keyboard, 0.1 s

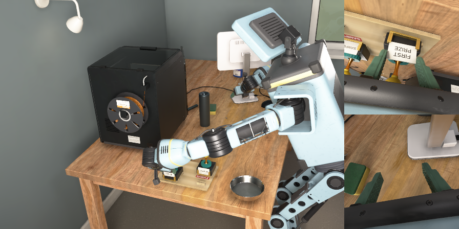R 355 972 2079, -21 66 72, 96 0 28, 76. L -86 1012 1376, 29 76 58, -91 4 40, 55. Base. Camera 1082, -3 46 89, 100 7 0

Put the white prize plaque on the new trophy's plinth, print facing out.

L> d1 f2 s1 j1 x10
